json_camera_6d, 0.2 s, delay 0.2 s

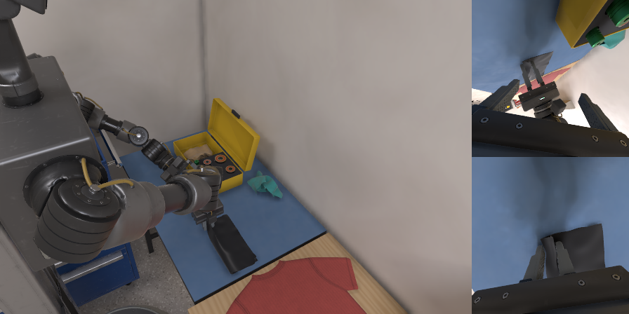R -106 263 1319, -3 69 72, 87 -33 36, 22. L -165 114 1325, 74 67 -5, 66 -75 -4, 108. Base. Camera 1072, 3 -76 -65
{"right": {"position": [-0.106, 0.263, 1.319], "rotation": [-0.489, -0.639, 0.594, 0.872, -0.333, 0.359], "gripper": 0.022}, "left": {"position": [-0.165, 0.114, 1.325], "rotation": [0.061, 0.005, 0.998, 0.665, -0.746, -0.037], "gripper": 0.108}, "base": [0.000, 0.000, 0.000]}

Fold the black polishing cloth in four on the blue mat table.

{"right": {"position": [-0.100, 0.263, 1.323], "rotation": [-0.490, -0.641, 0.591, 0.872, -0.347, 0.346], "gripper": 0.009}, "left": {"position": [-0.164, 0.114, 1.326], "rotation": [0.060, 0.006, 0.998, 0.665, -0.746, -0.036], "gripper": 0.108}, "base": [0.000, 0.000, 0.000]}
